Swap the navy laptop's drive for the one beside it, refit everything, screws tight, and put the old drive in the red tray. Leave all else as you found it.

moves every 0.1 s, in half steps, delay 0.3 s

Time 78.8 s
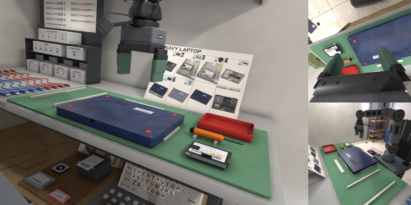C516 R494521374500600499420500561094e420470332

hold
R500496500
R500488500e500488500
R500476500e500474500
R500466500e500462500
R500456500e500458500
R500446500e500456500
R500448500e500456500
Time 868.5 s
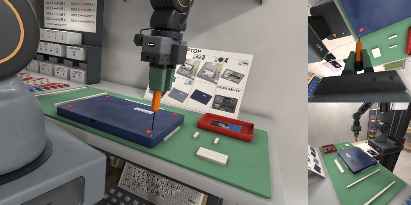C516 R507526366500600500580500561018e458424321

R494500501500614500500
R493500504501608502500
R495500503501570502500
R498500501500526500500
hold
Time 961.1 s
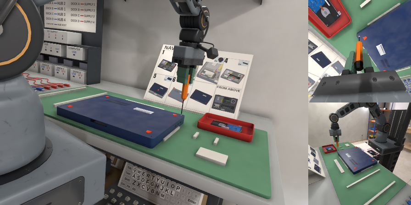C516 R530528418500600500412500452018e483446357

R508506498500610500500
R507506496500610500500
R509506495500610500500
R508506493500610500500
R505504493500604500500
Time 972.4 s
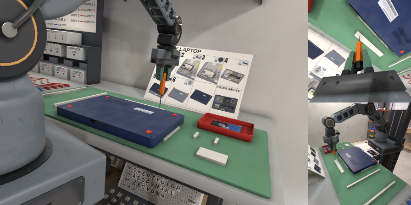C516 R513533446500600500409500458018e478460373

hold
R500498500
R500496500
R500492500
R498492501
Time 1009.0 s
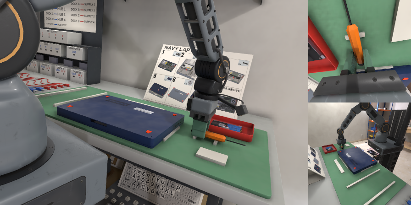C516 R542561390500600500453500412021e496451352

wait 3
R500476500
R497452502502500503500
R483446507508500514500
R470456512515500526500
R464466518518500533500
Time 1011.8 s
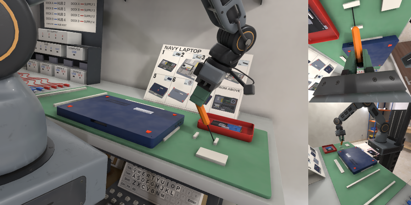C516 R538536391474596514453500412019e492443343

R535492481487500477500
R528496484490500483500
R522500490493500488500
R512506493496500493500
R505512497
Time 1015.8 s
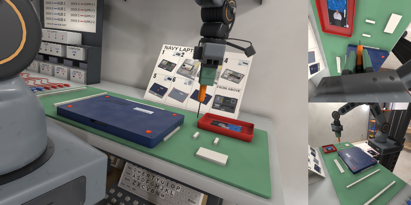C516 R538525403501600500498500400018e484440348

R429500594500454500500
R429500594500456500500
R428500593501456502500
R428500593501456502500
R432502591502454499500
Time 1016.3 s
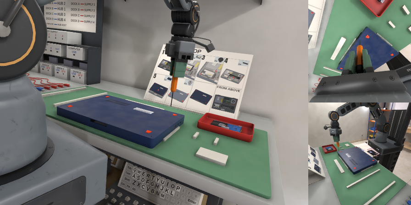C516 R520525429501600499538499408018e478446361

R441514579502454499500
R452524561500456500500
R470532537501456502500
R487532518501458502500
R496520505500474500500
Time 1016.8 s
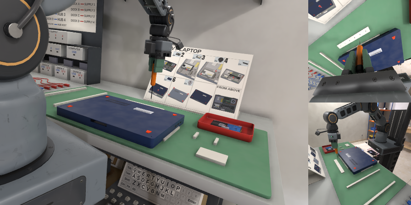C516 R503527450501600499572499431018e473458374

R500506500
hold
hold
hold
hold
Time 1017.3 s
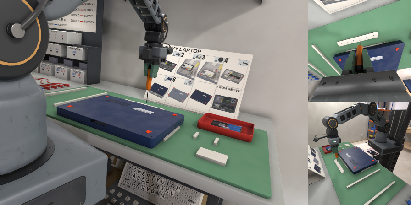C516 R502532453500600500585499447018e473461376

hold
R500500500
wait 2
R500504500
R500508500
R500510500
R500510500
R500508500
R500506500
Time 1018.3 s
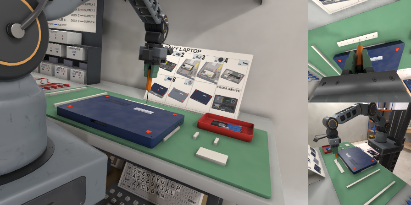C516 R502533453500600499584499446018e473461376

R500502500
R500498500
R500496500
R500494500
R500492500
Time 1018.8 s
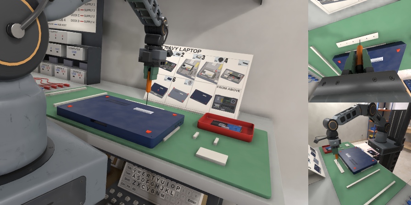C516 R502534453500600499584499446018e473462377

R500490500
R500486500
R500484500
R500488500
hold
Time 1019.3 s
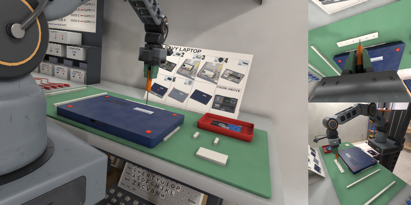C516 R502532453500600500584499446018e473461376

hold
hold
R487478489502496499500
R467460477502494499500
R437464457500490500500
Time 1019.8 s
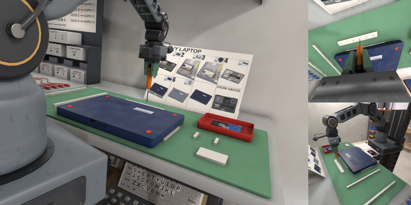C516 R502531453500600499584499446018e472461376

R415486442498486501500
R401496434498484501500
R398496431500482500500
R399496430500480500500
R399498430498480501500
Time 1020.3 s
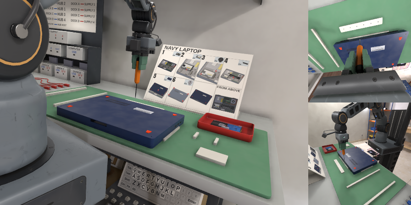C516 R485525441501600500589499455018e463444365

R399498433498478501500
R399498433498476501500
R398498431498476501500
R400498432498478501500
R409498439499478503500
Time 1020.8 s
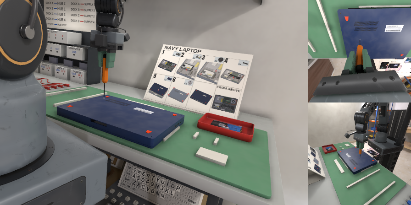C516 R458524424501600500596499473018e452432350

R421500448499480503500
R443508463498482501500
R464516477500484500500
R483514491500490500500
hold
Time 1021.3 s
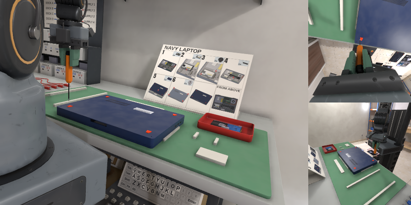C516 R436524409501600500600499492018e446427339

hold
R500500500
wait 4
R500502500
R499506498
R499508498
R500508500
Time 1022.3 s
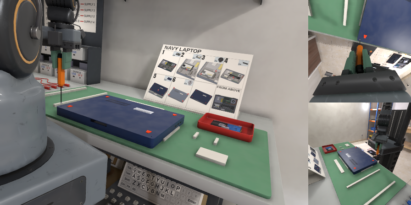C516 R434526408501600500600499496018e445427339

R500506500
R500504500
R500502500
hold
hold
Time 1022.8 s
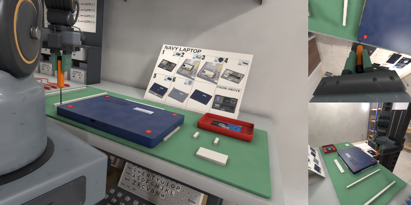C516 R434528408501600500600499496018e445428340

hold
R500500500
R500502500
hold
hold
R500502500
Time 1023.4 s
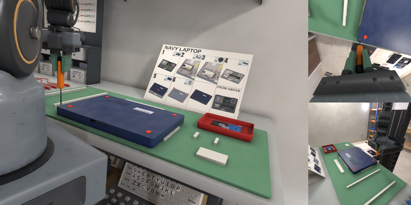C516 R434529408501600500600499496018e445428340

R500502500500506500500
R504504500500548500500
R506504499500594500500
R507506496501620502500
R507506496500624500500
R504506495500624500500
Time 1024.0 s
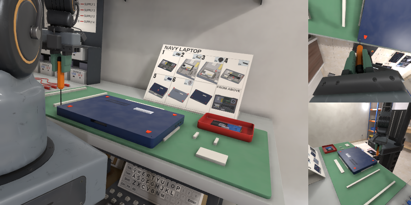C516 R434529408500600500596500474018e445428341

R503506494498626501500
R502506492501626502500
R501506493501624502500
R499506494498624501500
R497506495498624501500
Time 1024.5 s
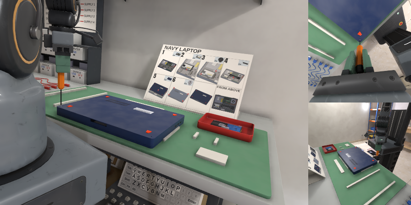C516 R435529407501600500530500405018e445428340

R496506493500626500500
R494506494501626502500
R495506496499624503500
R495506498499624503500
R493506499498624501500
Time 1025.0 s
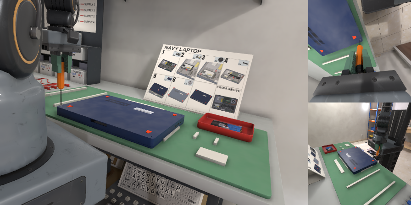C516 R434529405501600501420501441018e445427338

R491506500500624500500
R494506501501624502500
R495506503501626502500
R496506505499626503500
R497506506499624503500
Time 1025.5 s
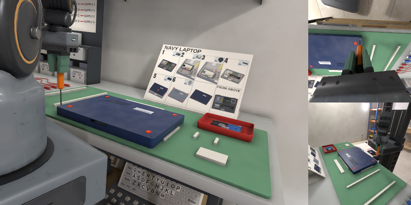C516 R433529405501600500411501546018e444427338

R499506507501624502500
R499506507501624502500
R501506506501626502500
R503506505501626502500
R506506506501624502500
